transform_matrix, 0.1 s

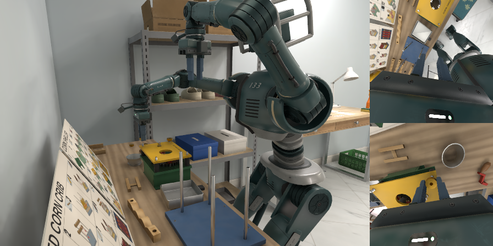R 527 -207 158, 0 0 -100, 25 -97 0, 27. L 331 30 431, 1 0 -100, -86 -50 -1, 30. Base. Camera 508 849 455, -16 -96 -22, -99 17 -2
right matrix: 0.969 0.249 0.003 0.527 0.249 -0.969 0.002 -0.207 0.003 -0.001 -1.000 0.158; gripper: 0.027
left matrix: 0.504 -0.864 0.006 0.331 -0.864 -0.504 0.002 0.030 0.001 -0.006 -1.000 0.431; gripper: 0.030
base: 0.000 0.000 0.000

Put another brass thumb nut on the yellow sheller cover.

right matrix: 0.968 0.249 0.004 0.526 0.249 -0.968 0.003 -0.207 0.005 -0.002 -1.000 0.156; gripper: 0.000
left matrix: 0.504 -0.864 0.006 0.331 -0.864 -0.504 0.000 0.030 0.003 -0.006 -1.000 0.431
